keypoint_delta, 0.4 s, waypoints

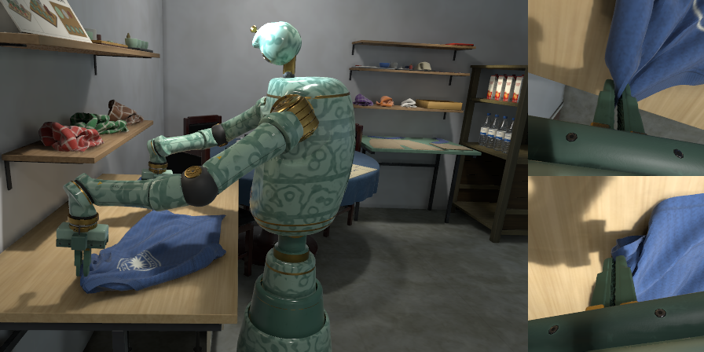R -389 510 1450, -8 100 -2, 95 8 29, 2. L -433 517 918, -8 100 0, 98 8 16, 6. Base. Camera 1397, 1 26 97, 100 -5 0

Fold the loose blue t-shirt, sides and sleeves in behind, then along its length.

R518413522468492499460496493 L527423501461497496471491500 B500500500
